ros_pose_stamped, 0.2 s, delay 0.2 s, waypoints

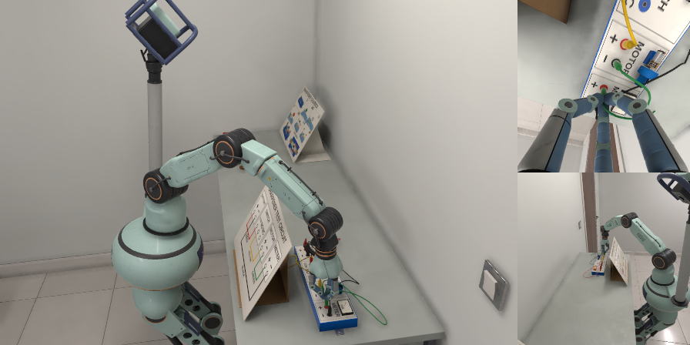R 442 -436 84, 4 -1 -100, 99 -11 4, 0, tips 0 -8 146, 7 4 147, -6 3 147. Base. Camera 150 -1453 1054, 9 88 -47, 99 -13 -4
pose: {position: {x: 0.4418, y: -0.4363, z: 0.0836}, orientation: {x: 0.746, y: 0.665, z: 0.009, w: 0.017}}
gripper: {position: 0.0000}
thumb: {thumb_x: 0.0000, thumb_y: -0.0084, thumb_z: 0.1464}
index: {index_x: 0.0071, index_y: 0.0039, index_z: 0.1465}
middle: {middle_x: -0.0060, middle_y: 0.0030, middle_z: 0.1467}
base: {forward: 0.0000, left: 0.0000, turn_left: 0.000}

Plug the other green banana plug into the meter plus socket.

pose: {position: {x: 0.4419, y: -0.4364, z: 0.0754}, orientation: {x: 0.746, y: 0.665, z: 0.009, w: 0.015}}
thumb: {thumb_x: 0.0000, thumb_y: 0.0005, thumb_z: 0.1416}
index: {index_x: -0.0044, index_y: -0.0024, index_z: 0.1402}
middle: {middle_x: 0.0059, middle_y: -0.0033, middle_z: 0.1395}
base: {forward: 0.0003, left: 0.0007, turn_left: 0.000}
